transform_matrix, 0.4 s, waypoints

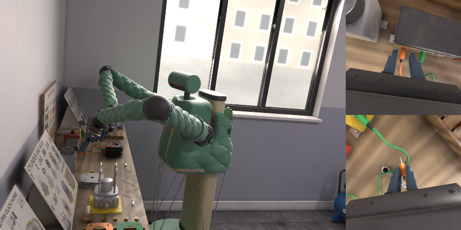R 532 -189 39, 21 -22 -95, -72 -70 0, 12. L 700 64 71, 45 -9 -89, -21 -98 0, 28. Camera 1012 1781 715, -43 -88 -23, -90 41 12
right matrix: 0.663 -0.719 0.210 0.532 -0.683 -0.695 -0.222 -0.189 0.306 0.004 -0.952 0.039; gripper: 0.012
left matrix: 0.871 -0.205 0.446 0.700 -0.183 -0.979 -0.092 0.064 0.455 -0.001 -0.890 0.071; gripper: 0.028

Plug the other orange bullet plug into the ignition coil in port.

right matrix: 0.800 -0.544 0.254 0.573 -0.517 -0.839 -0.169 -0.152 0.305 0.004 -0.952 0.076; gripper: 0.000
left matrix: 0.872 -0.205 0.445 0.671 -0.183 -0.979 -0.092 0.072 0.455 -0.001 -0.891 0.112
